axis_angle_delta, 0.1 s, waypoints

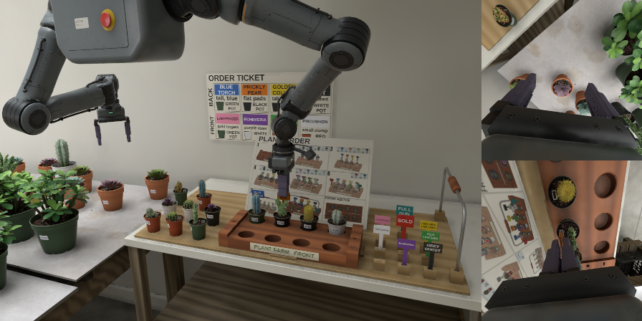R 301 -314 145, 0 0 -100, -98 -18 0, 8. L 213 346 272, 0 0 -100, -82 58 0, 94. Base. Camera -712 -786 567, 82 51 -27, 52 -85 -3

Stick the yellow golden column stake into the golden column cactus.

right position: 0.0 0.0 0.0; gripper: 0.9
left position: 0.0 0.1 0.0; rotation: -0.81 -0.55 0.20 0.2
base: 0.0 0.0 0.0
